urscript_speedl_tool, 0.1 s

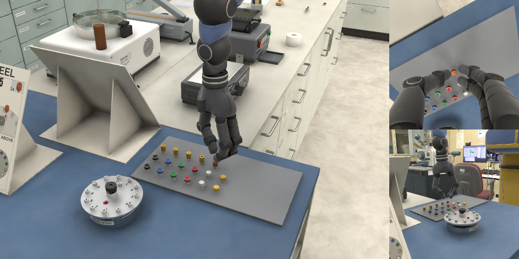R 57 598 821, 5 100 -8, 56 -10 -82, 14, tips 0 -18 175, 15 18 177, -15 18 177. Base. Camera 659, 0 55 84, 100 0 0

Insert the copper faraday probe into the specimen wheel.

speedl(in_tool([0.000, 0.000, 0.000, 0.00, 0.00, 0.00]), a=5)
rq_move(236)
set_thumb([0.000, -0.056, 0.028])
set_index([0.000, 0.044, 0.015])
set_middle([0.000, 0.032, 0.015])
set_base([0.000, 0.000, 0.00])
